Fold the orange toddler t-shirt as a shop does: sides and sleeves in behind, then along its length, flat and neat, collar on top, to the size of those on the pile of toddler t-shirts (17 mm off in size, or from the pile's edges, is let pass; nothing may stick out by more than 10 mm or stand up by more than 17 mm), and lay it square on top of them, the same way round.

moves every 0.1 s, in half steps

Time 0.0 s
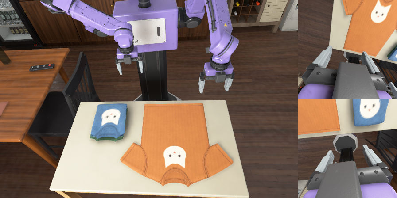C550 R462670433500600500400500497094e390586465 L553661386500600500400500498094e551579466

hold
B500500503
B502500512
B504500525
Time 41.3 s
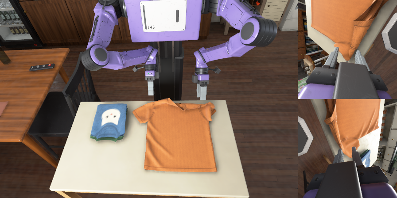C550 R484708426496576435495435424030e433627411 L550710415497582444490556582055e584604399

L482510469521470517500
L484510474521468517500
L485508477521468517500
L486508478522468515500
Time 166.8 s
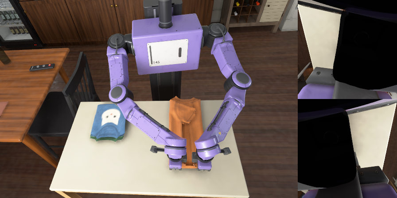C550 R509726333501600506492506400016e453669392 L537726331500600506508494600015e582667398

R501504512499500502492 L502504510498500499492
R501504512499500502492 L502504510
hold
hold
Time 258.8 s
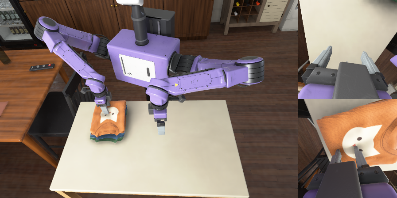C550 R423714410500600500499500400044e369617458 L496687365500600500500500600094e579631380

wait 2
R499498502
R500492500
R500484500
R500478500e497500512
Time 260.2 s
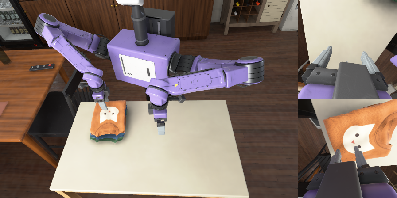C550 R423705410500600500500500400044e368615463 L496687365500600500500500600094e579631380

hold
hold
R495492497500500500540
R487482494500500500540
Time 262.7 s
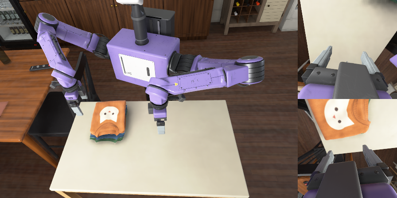C550 R401686396500600500500500400094e364617470 L496685365500600500500500600094e578630380

R500438500e501446503 L502438501e499446502
R500430500e503438504 L502430501e499438502
R500432500e501438503 L500432500e499436502
R500436500e502438501 L500436500e498438499
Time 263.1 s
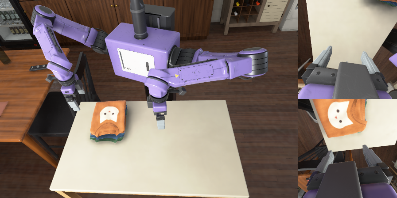C550 R401676396500600500500500400094e364609470 L496675365500600500500500600094e579622380

R500440500e500440500 L500440500e498438499
R500442500e500440500 L500442500e498440499
R500448500e498442499 L500448500e499442497
R499462502e497452496 L499462502e500452496
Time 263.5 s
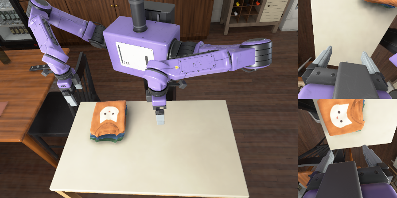C550 R401668396500600500500500400094e364599470 L496666365500600500500500600094e578613380

Re497470496
R500492500
hold
hold
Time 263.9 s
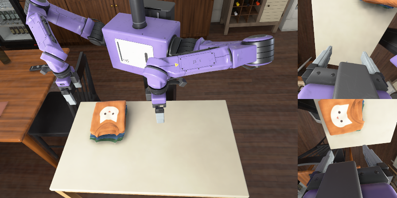C550 R401666396500600500500500400094e364596470 L496665365500600500500500600094e579609380

hold
hold
hold
hold
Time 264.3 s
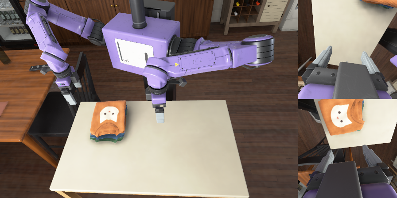C550 R401666396500600500500500400094e364596470 L496665365500600500500500600094e579609380

hold
hold
hold
hold
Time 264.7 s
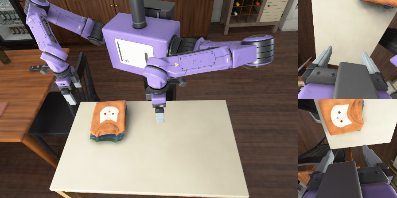C550 R401666396500600500500500400094e364596470 L496665365500600500500500600094e579609380

done
